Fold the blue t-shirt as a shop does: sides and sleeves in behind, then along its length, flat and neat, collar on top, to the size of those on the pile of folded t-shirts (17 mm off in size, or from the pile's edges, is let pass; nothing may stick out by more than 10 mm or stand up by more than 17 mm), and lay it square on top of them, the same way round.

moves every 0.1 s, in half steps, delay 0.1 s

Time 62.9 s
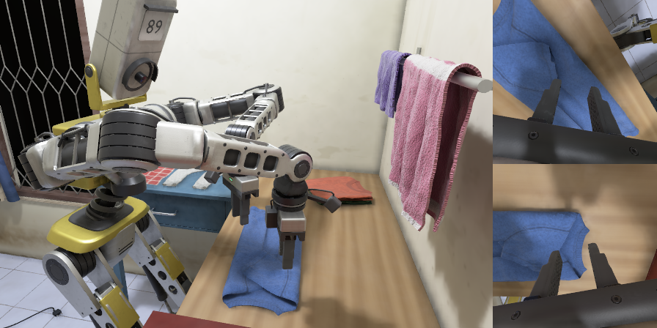C522 R518616396500600500503500400035e455542367 L493616438500600500456500590037e514551507

R511516500500510500500 L485514447500530500500
R511518500500510500500 L486518448500528500500
R510522501500510500500 L488520449500528500500
R507524501500510500500 L488524449500528500500
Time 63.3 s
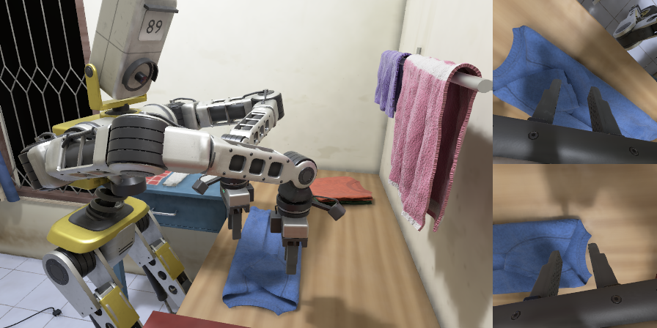C522 R521620397500600500495500400035e457544369 L490619426500600500477500597037e513553495

R507526501500510500500 L489526448500528500500
R507526501501508499500 L489528448499528501500
R506528500501508499500 L489530448497528500500
R504530499500510500500 L491532449499528499500
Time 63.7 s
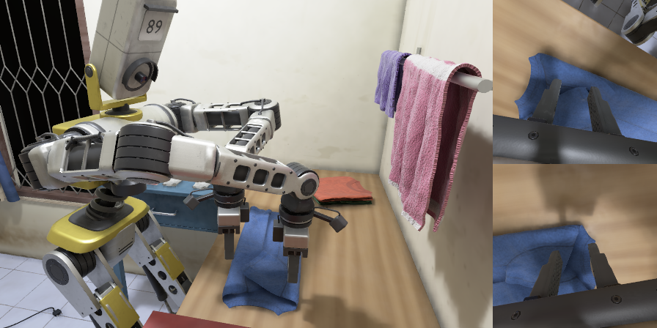C522 R522626397500600500488500401035e459547370 L487625414499600500498500600037e510558483

R503532500500510500500 L491532449500528500500
R501530501500510500500 L492530453500526500500
R500516500 L495518470499516499500
R500504500 L498506490499506499500
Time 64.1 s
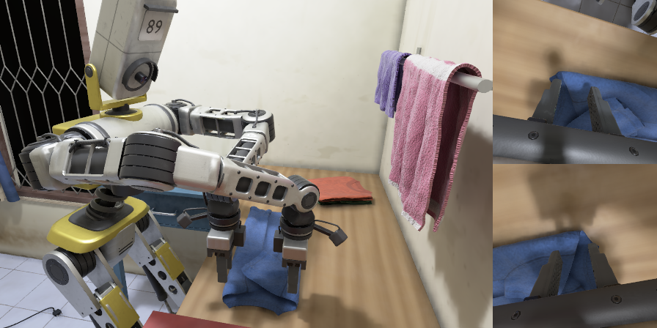C522 R522632397500600500481500402035e460551371 L485632404500600501518499598037e505563473

hold
hold
R501508499 L500508500
R501516499 L500516497501500501500
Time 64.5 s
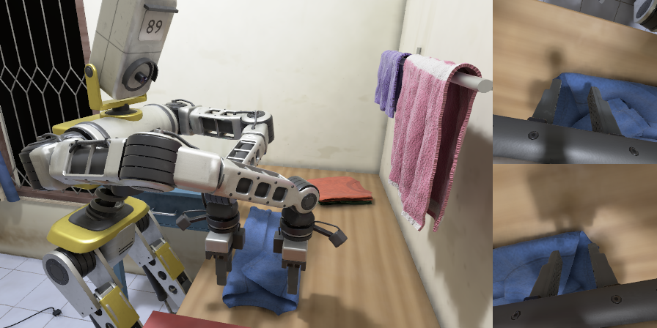C522 R523632397500600500481500402035e461551371 L485632404500600500519500598037e505564472

R501524499503500500500 L500522494503500500500
R501526499 L500526494
R503528497504500499500 L500528494503500500500
R504530499 L501528496504500499500
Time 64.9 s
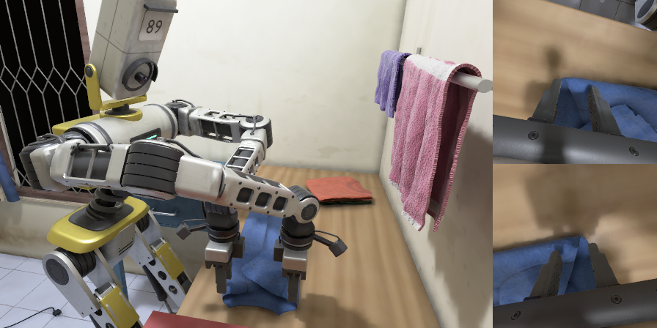C522 R523638396500600502480502402035e461554371 L485638403500600502519498598037e504566470

R503530497503500500500 L500528494504500499500
R501526499503500500500 L500526494
R501522499 L499524496503500500500
R500518497501500499500 L500520497
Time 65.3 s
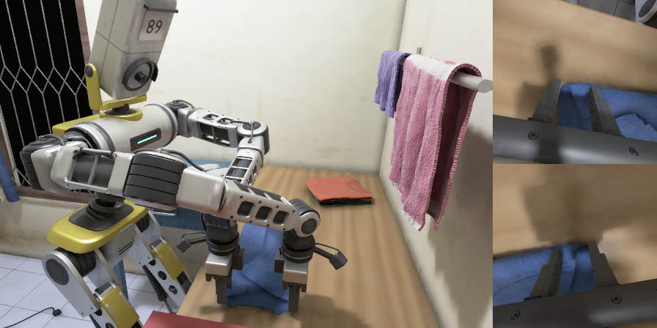C522 R523644396500600504481504402035e462559371 L485644401501600504519495598037e502570467

R500512497
R500506500500500500493 L500504500500500500492
hold
R500506503500500500490 L500504503500500500490
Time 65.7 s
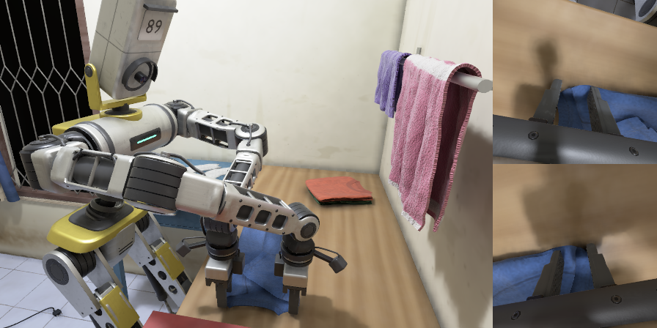C522 R524645396501600505481506402029e462560370 L485645401501600506519494598029e501571466

R500506503 L500504503500500500494
R500506503499500501496 L501504504499500501492
R501506504 L501504504
R500506503499500501493 L501504504500500500494
